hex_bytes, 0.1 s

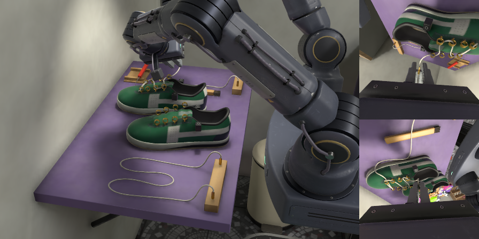R -4 491 1129, 11 82 -56, 93 -28 -23, 5. L -14 496 1079, 36 68 64, -93 27 23, 13. Base. Camera 645, 0 54 84, 100 0 0

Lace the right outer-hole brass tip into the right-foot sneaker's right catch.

7F97FD80C81D8688E4FFF83179B7837AC86882AE10800800800
